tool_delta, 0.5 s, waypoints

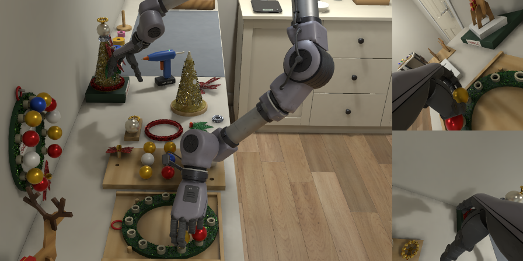R -239 771 1680, 0 100 0, -92 0 39, 96, tips 15 -12 123, 26 105 124, 5 106 125, -16 106 122, -40 102 103. L -24 866 970, 0 100 0, 23 0 97, 32, tips 15 -24 124, 23 -72 125, 5 -70 125, -12 -43 56, -28 -40 51. Base. Camera 935, 1 51 86, 100 -1 0

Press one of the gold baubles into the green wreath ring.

L499499514500500500485t502478494i499513497m500510497r500500500l500500500
